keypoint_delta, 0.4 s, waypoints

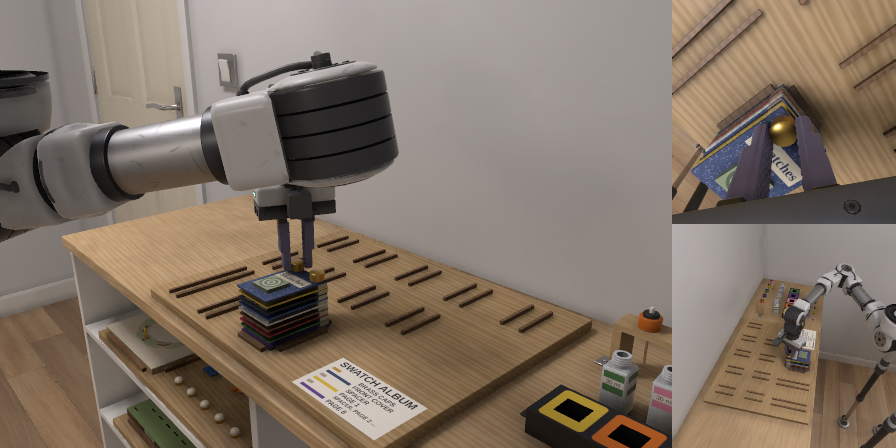R -66 339 844, 0 100 0, 96 0 27, 21. Base. Camera 448, -1 32 95, 100 2 0

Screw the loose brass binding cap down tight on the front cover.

R500499500523500525475500475 B500500500
